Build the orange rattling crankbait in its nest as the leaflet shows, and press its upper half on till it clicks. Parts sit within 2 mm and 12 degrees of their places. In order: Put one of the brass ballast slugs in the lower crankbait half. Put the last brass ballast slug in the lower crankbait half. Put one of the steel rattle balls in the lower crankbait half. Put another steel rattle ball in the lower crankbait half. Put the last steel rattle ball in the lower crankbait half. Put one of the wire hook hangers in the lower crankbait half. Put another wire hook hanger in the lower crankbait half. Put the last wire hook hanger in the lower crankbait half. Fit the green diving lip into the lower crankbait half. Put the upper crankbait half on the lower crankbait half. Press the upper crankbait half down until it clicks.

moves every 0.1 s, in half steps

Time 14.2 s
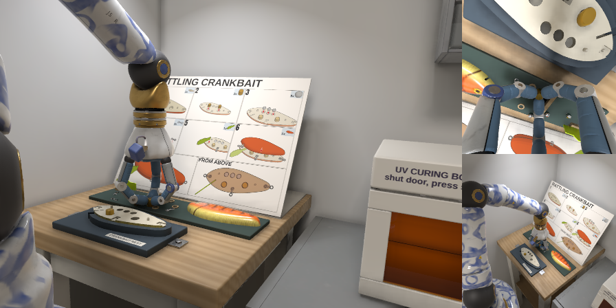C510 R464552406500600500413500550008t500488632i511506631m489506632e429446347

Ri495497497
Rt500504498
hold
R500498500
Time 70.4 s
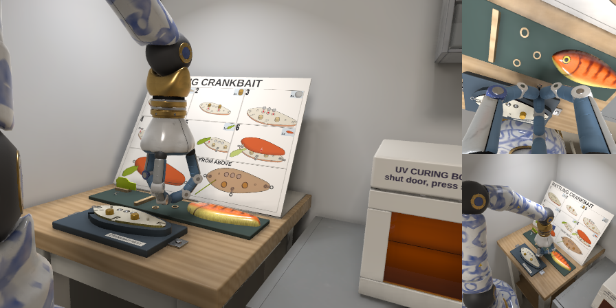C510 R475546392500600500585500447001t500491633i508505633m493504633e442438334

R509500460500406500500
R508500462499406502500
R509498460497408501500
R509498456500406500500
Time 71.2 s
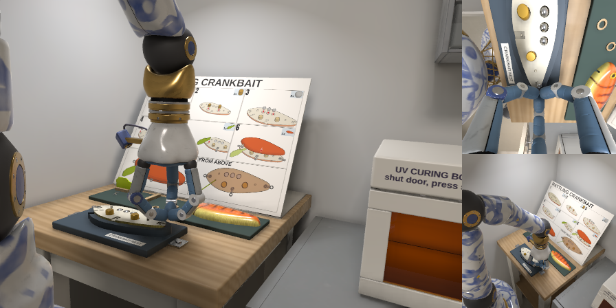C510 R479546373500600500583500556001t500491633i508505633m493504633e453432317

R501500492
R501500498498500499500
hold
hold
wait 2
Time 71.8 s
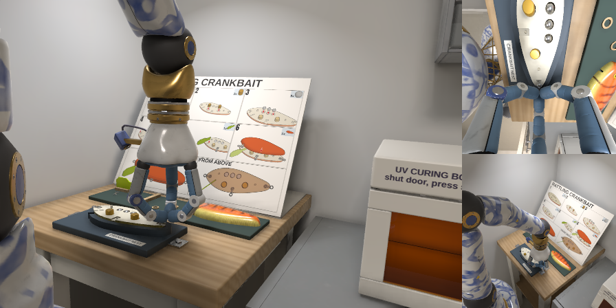C510 R479546373500600499583500556001t500491633i508505633m493504633e453432316

hold
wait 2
R497504501500496500500
R497510501500492500500
R498510499
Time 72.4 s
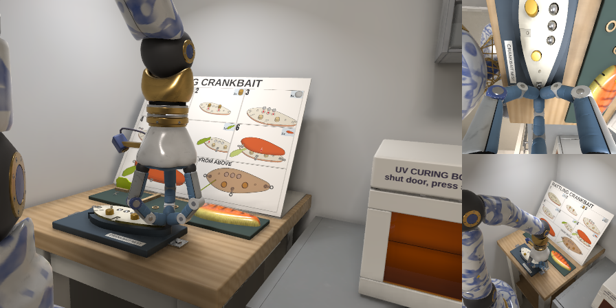C510 R478548373500600499581500559001t500491633i508505633m493504633e453432317

R500508500
hold
hold
hold
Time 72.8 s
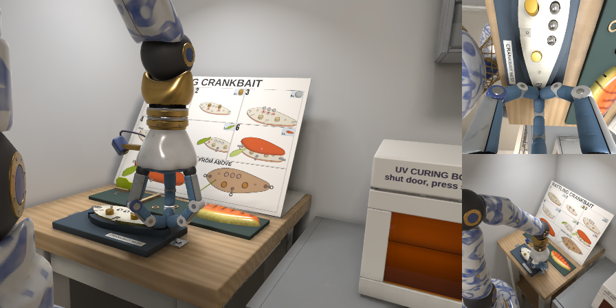C510 R478549373500600499581500559002t500491633i508505633m493504633e453433318

hold
Rt500501500i499498499
Rt500499500i500499500m501500500
Ri501501500m499501500
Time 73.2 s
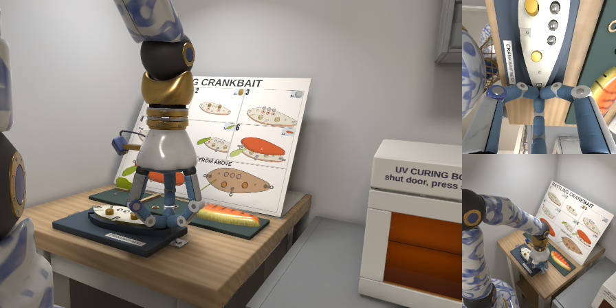C510 R478549373500600499581500559002t500491633i508505633m493504633e453433318

Rt500498500i502501500m498501500
Rt500497500i503502500m497502500
Rt500496500i503502500m497502500
Rt500494500i505503500m495503500
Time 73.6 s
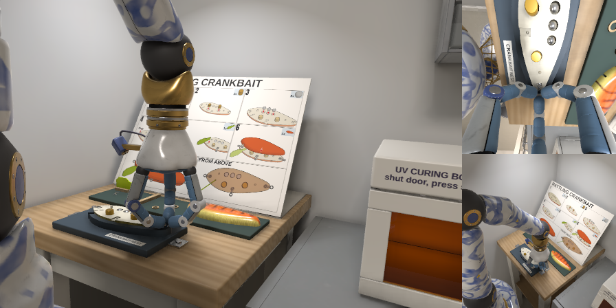C510 R478549373500600499581500559008t500487633i511507633m490506632e453433318

Rt500494500i504502500m496502500
hold
Rt500499500i501500500
Rt500501500
Rt500502500
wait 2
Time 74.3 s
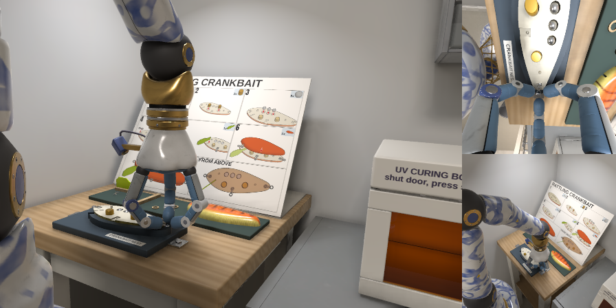C510 R478549373500600499581500559015t500484633i514508633m487508633e453433318

R500480500t500494500i505502500m495503500
R495462506t500488500i510505500m490506500
R480464535t500484501i514508501m486508501
R458478569t500485505i515509507m484509507
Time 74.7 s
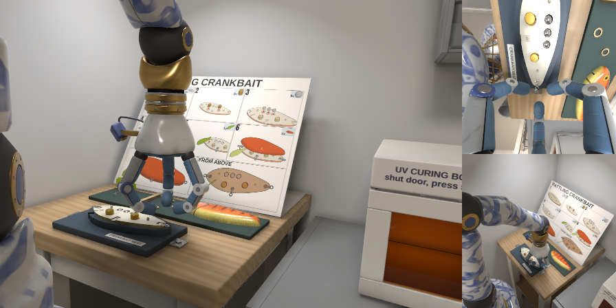C510 R476543376500600500581500559035t500473633i522512633m478513633e453432315

R444490591500502500500t500484512i516510513m484509513
R441498596503512499500t500488512i511507512m488507512
R444502589504542495500
R451502579505572489500
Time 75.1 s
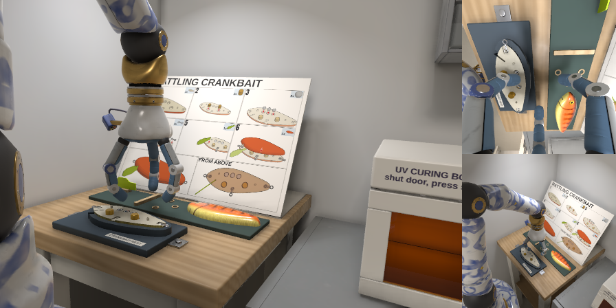C510 R464541396502600500589498546071t500457646i538522646m462522646e444436330

R455500570506586487500
R456500568504588486500e432534553
R456500572503576488500t500499500
R455504574502558490500
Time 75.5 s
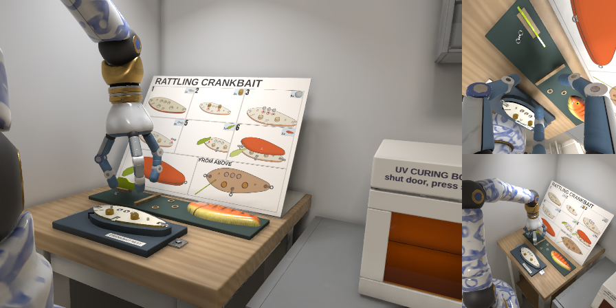C510 R455541412511599497598488485072t500456647i538522647m461522647e430444343

R465508557501532494500
R476510538
R490506517
R498502505
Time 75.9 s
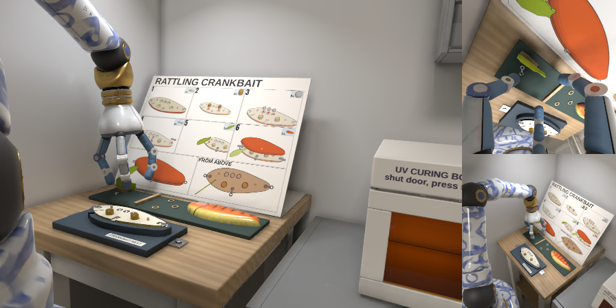C510 R449543421514599495595485471072t500456647i538522647m461522647e425450351

hold
hold
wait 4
R500500500
R500506500500502500500
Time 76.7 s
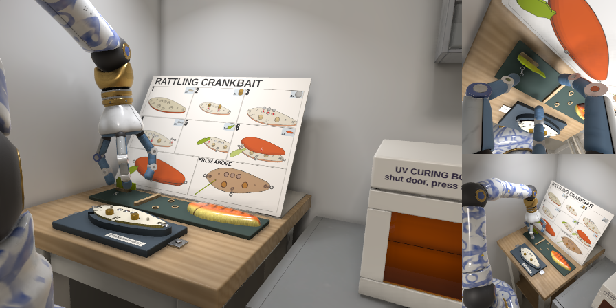C510 R449543421514599496595486471072t500456647i538522647m461522647e425450351

R497520501500508500500
R496528500500508500500
R498524499
R500514500
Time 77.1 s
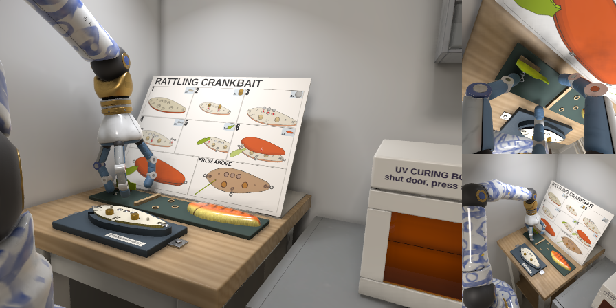C510 R448548421513599495593486467072t500456647i538522647m461522647e424452352

hold
R503506497
R510504493
R513504491
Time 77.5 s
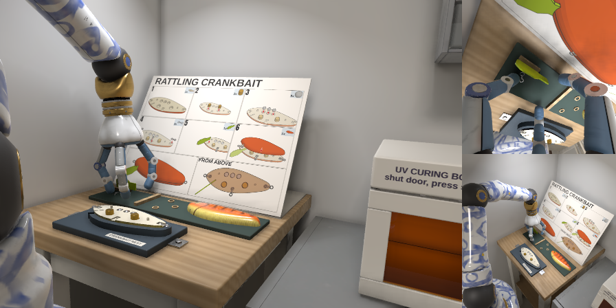C510 R449548421512599496594487467073t500454647i538522647m461522647e425452352

R517504488
R517506486
R518506489t500505500
R518506489
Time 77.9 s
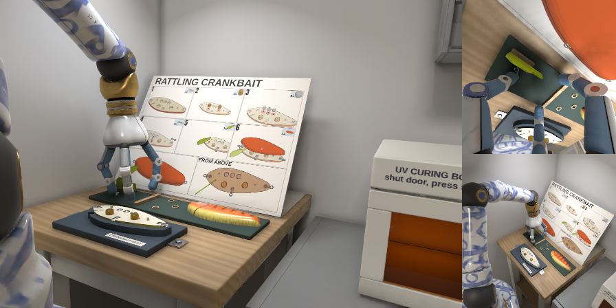C510 R452548419512599496594487467075t500451647i538522647m461522647e426450351

R518506489t500507500
R519504487t500508500
R519504487t500509500
R517504488t500508499
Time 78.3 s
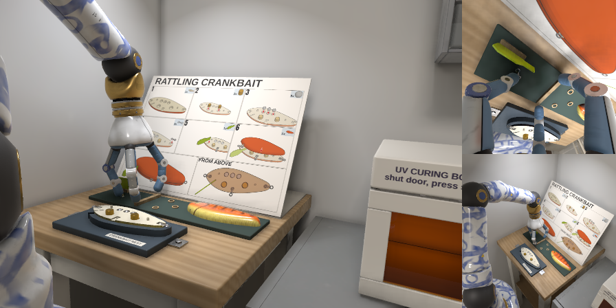C510 R455548417512599496594487467072t500455647i538522647m461522647e427449350

R516504490
R512502492
R508498497t500503500
R503490499t500501500
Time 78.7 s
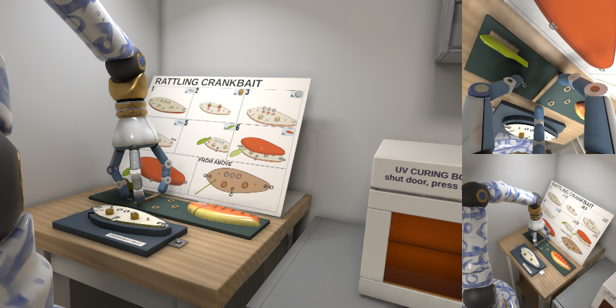C510 R458548415513599495594486467069t500461646i538522647m461522647e428449349

R501480498t500497501
R500476500t500496501
R499478502t500496500
R500486500
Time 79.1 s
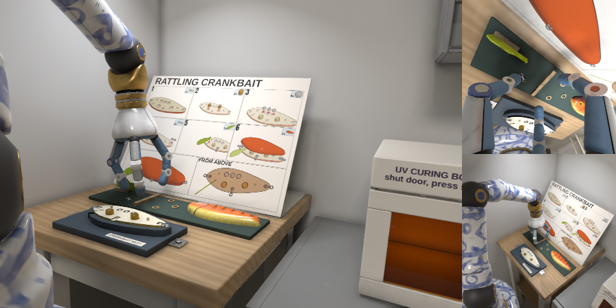C510 R458543415513599495594486467071t500457647i538522647m461522647e428447348

R501492498
hold
hold
hold
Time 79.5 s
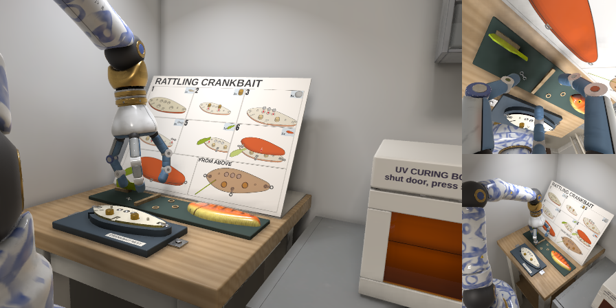C510 R458543415513599495593486467072t500456646i538522647m461522647e429447347

R489498504501502503500t500505495i496497494m504497495
R477498507502502505500t500509490i491494487m509495488
R468508507505504513500t500512487i490494487m510494487
R466518507506506520500t500511491i491495491m510495491
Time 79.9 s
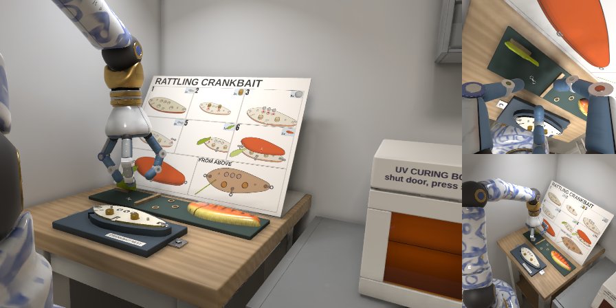C510 R452544417506600497593493465049t500467635i528516634m472516635e429447347

R478524505506504516500i491495497m510495496
R490524502503502508500i491495499m509495499
R498514499t500502500i489494500m510494500
R500504500501500503500t500504500i495497500m504497500
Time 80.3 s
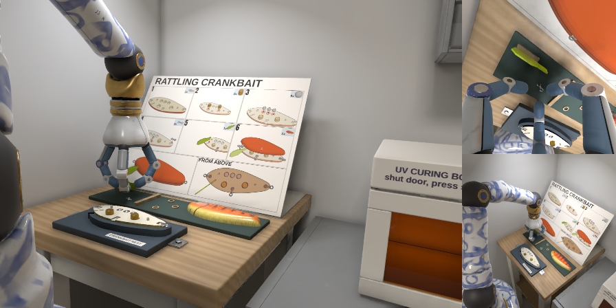C510 R450548417501600499593499463031t500472633i519511633m481511633e430447348

Rt500506500i495497500m505497500
Rt500506500m504498500
Rt500505500
Rt500504500
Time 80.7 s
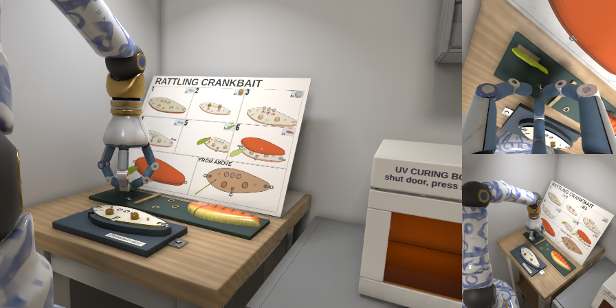C510 R450548417500600500593500463019t500480633i514508633m486508633e430447348

Rt500505500
Rt500501499i498499499m502498499
Rt500502500i499500500m500500499
Rt500502500
Rt500502500
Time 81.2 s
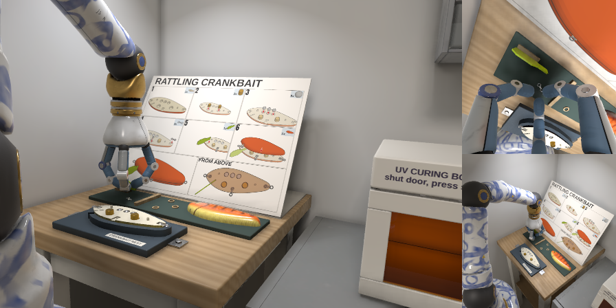C510 R450548417500600500593500463015t500483633i513508633m487508632e430447348

hold
hold
R502514495
R504526491
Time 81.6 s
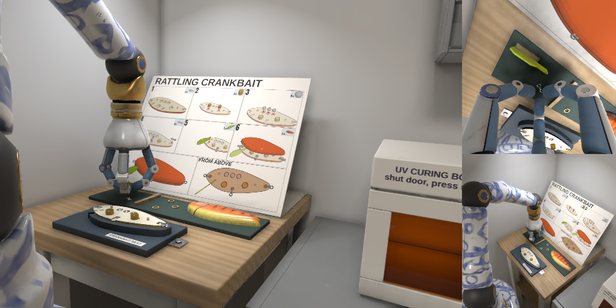C510 R450550416500600500593500463015t500484633i513508633m487508632e430447349

R503526493
R501520498
R500512500
R500504500
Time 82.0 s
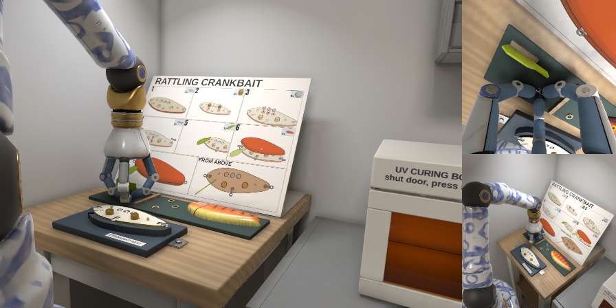C510 R450553416500600500593500463014t500485632i513508632m487508632e430448350

Ri501500500
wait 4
Ri501499501
hold
Rt500499501
Ri502499501
Rt500502501i499498501m502499501
Rt500505501i496498501m504498501
R500504500t500505500m504497500
Rt500505500i495497500m504497500
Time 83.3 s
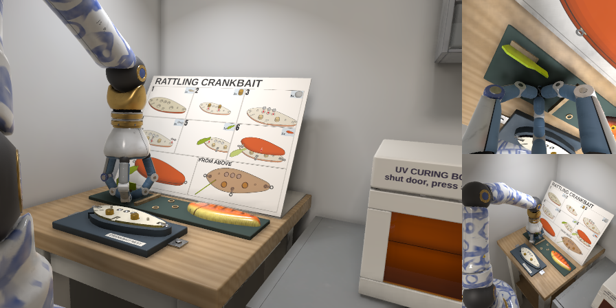C510 R450553416500600500593500463007t500489633i511506633m490506633e430448350

Rt500505500i495497500m504497500
Rm504498500
Ri498499500m504498500
Rt500502498i497498498m502499498
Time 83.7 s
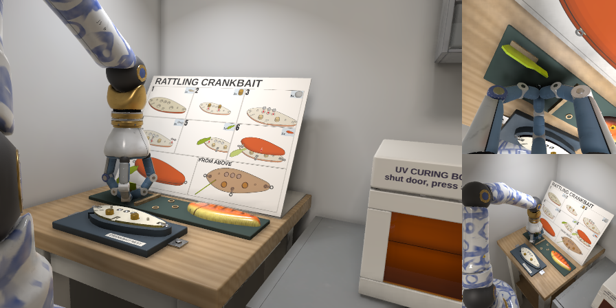C510 R450553416500600500593500463001t500492633i508505633m492504633e430448350

Rt500501499
hold
hold
R498496499
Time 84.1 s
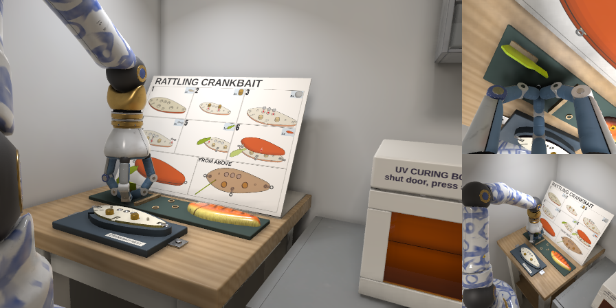C510 R450553416500600500593500463001t500492632i508505633m492504632e430448350

R498486499
R501470498500498500500
R502458495500490500500
R504462482500460500500
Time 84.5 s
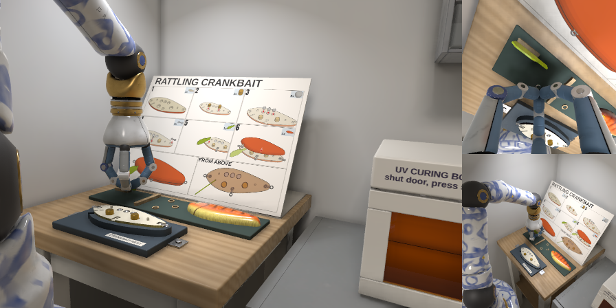C510 R450546415500600500596500471001t500492633i508505633m492504632e431446347

R507476466500428500500
R508488462500414500500
R508496464497412501500
R507500466497412501500
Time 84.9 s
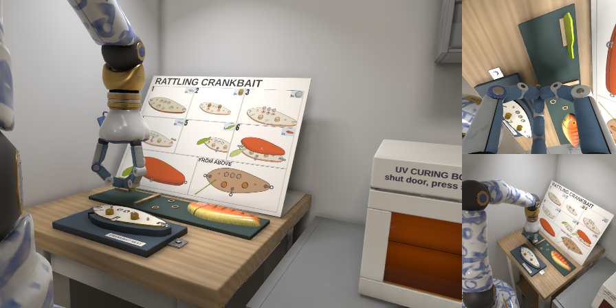C510 R452544407500600500594500535001t500492633i508505633m492504632e438440339

R506500468499412502500
R505498469499412502500
R505498469500412500500
R506500472500412500500
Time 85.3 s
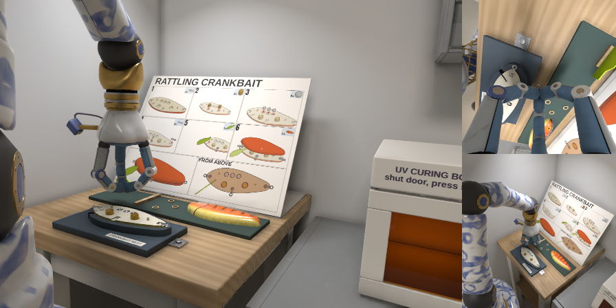C510 R453544400500600500551500586001t500492633i508505633m492504632e443437333

R506500472499412502500
R507500470497412501500
R506498468498412499500
R507498466500412500500
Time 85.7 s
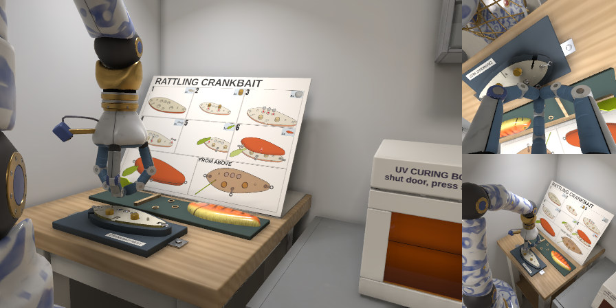C510 R455544394500600500494500600001t500492633i508505633m492504632e447435328

R508500462499414502500
R511500452499424502500
R511502446499438502500
R508508453498464499500
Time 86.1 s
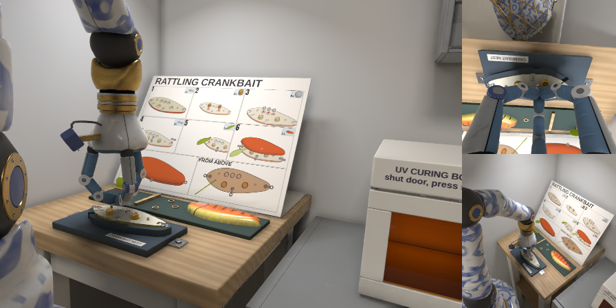C510 R457544382500600500438500578001t500492633i508505633m492504632e450433319

R506516468
R503512484
hold
R501500498500500500500
R500500500
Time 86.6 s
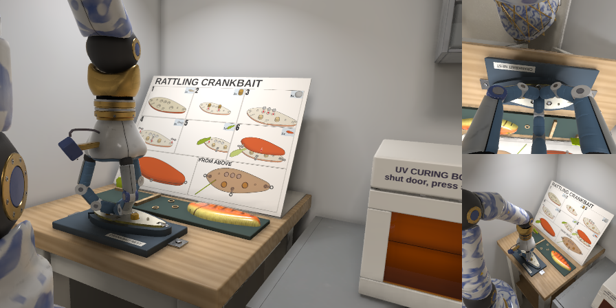C510 R457546379500600500436500577001t500492633i508505633m492504632e451432317

hold
hold
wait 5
R501500498500516500500
R503502497500530500500
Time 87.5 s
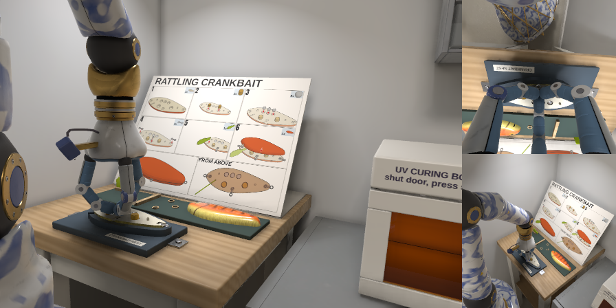C510 R457547379500600500443500582001t500492633i508505633m492504632e451432317

R503504497500530500500
R501506498500522500500
R500508500500512500500
R500508500
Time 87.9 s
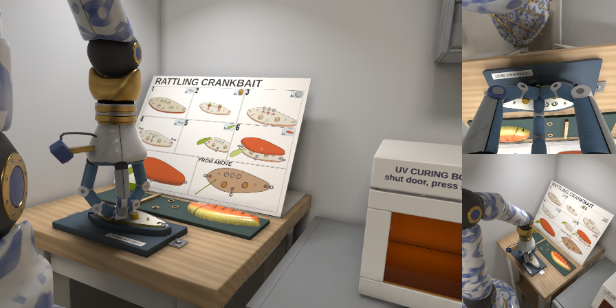C510 R458548378500600500455500589001t500492633i508505633m492504632e451432318

hold
hold
hold
Ri498500499m501500500
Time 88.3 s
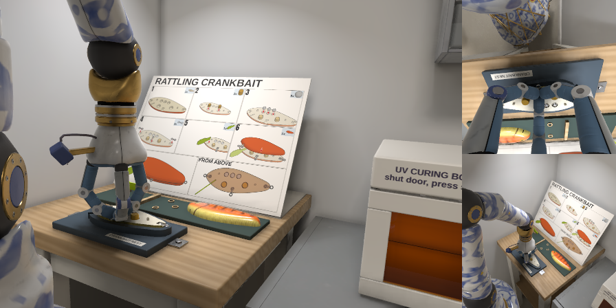C510 R458548378500600500455500589001t500492633i508505633m492504632e451432318

Rt500500499i499500500m501500500
Rt500499500i501500500m499501500
Rt500498500i502501500m498501500
Rt500495500i505502500m495502500
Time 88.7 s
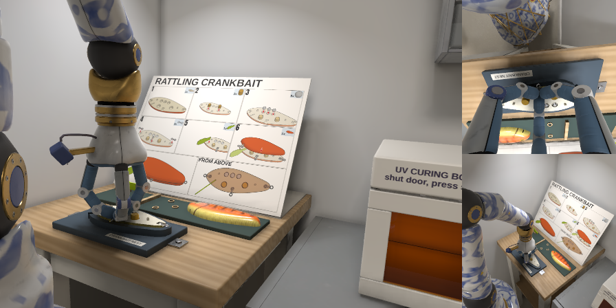C510 R458548378500600500454500589004t500490632i509505633m491505633e451432318

Rt500492500i506504500m494503500
Ri505503500m495503500
hold
hold
hold
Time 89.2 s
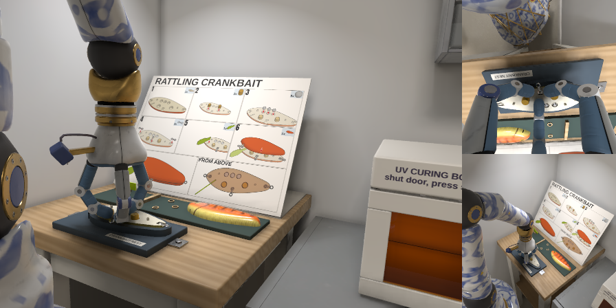C510 R458548378500600500454500589017t500483632i514508633m486508633e451432318

R501492503
R499476506
R493472525500494500500
R483482556500484500500
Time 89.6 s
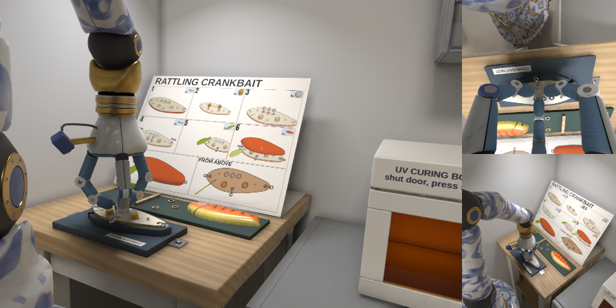C510 R457544381500600500453500588018t500483632i515509633m485508633e451432317

R476494581500464500500
R475498590500438500500
R477500590500422500500
R476502586501418503500e483526567
